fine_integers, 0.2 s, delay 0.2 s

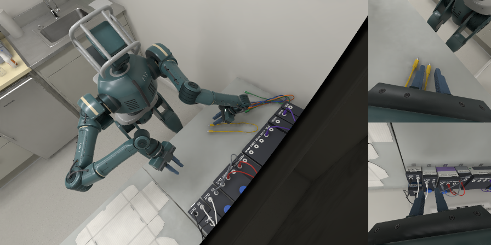R 505 -127 241, 55 15 -82, -27 96 0, 25. L 382 236 55, -50 -51 -70, -72 70 1, 25. Base. Camera 842 -210 1039, -50 27 -82, 69 70 -19
50518,-12679,24120,-3436,25201,1055,2526,38237,23638,5496,9305,-21902,3800,2504,0,0,0

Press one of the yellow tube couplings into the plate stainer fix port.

50515,-12684,24123,-3434,25201,1056,2526,37258,22801,2098,9309,-21751,3957,2504,1,2,0
